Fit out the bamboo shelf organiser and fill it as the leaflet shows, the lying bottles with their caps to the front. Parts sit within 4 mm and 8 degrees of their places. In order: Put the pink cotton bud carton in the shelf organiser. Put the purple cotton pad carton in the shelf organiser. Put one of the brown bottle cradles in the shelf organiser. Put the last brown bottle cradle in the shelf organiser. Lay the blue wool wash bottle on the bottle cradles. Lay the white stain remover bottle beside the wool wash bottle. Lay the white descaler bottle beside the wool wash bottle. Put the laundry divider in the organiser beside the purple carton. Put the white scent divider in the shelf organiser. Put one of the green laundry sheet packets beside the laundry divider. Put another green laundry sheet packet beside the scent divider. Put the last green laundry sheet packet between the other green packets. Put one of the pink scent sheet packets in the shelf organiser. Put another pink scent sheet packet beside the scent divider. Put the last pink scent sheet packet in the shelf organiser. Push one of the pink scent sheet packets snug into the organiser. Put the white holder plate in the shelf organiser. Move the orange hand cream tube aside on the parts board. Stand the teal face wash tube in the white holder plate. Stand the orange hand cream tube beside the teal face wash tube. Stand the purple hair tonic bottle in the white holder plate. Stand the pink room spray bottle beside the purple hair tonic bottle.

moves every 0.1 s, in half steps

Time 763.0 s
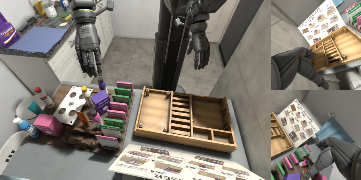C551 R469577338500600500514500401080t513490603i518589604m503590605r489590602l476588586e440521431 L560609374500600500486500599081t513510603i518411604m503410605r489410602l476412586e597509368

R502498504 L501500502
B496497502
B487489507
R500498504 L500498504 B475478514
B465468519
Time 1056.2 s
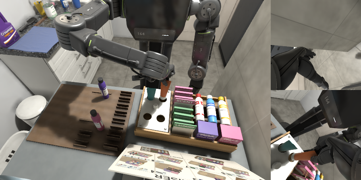C551 R528616350534594493520501598004t512531605i520548605m506547606r492535550l482534545e447564362 L601760407494587549400497494081t513510603i518411604m503410605r489410602l476412586e583647398

R496498502
hold
hold
R499500503
hold
hold
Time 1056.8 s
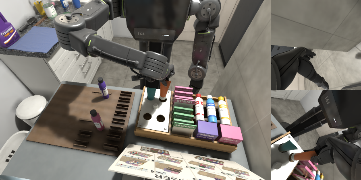C551 R528616350534594493520501598004t512531605i520548605m506547606r492535550l482534545e447564362 L601760407494587549400497494081t513510603i518411604m503410605r489410602l476412586e583647398

R499500503500498500500
R502500504500496500500
R502504504501494497500
R502510504
R501516502499496498500
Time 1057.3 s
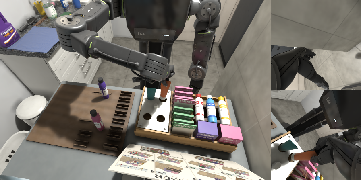C551 R528618350535594494517500598004t512531605i520548605m506547606r492535550l482534545e447565362 L601760407494587549400497494081t513510603i518411604m503410605r489410602l476412586e583647398

R499520503
R499516503
hold
hold
hold
R501512502
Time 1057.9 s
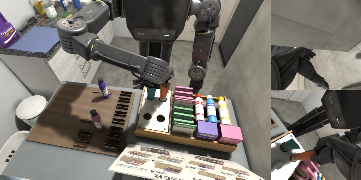C551 R528620350535594494517500599004t512531605i520548605m506547606r492535550l482534545e447567362 L601760407494587549400497494081t513510603i518411604m503410605r489410602l476412586e583647398

R501526502e504510498
R501538502500502500500e505516498
R498540501e504518498
R498540501e504522498
R499536503e504522498
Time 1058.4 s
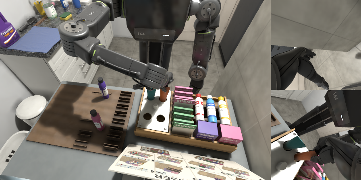C551 R529627350535594494517500598004t512531605i520548605m506547606r492535550l482534545e448570361 L601760407494587549400497494081t513510603i518411604m503410605r489410602l476412586e583647398

R499530503e504518498
R499520503
R499510503
R499504503t500505498i500498499
Rt500502500i500499500m500499500
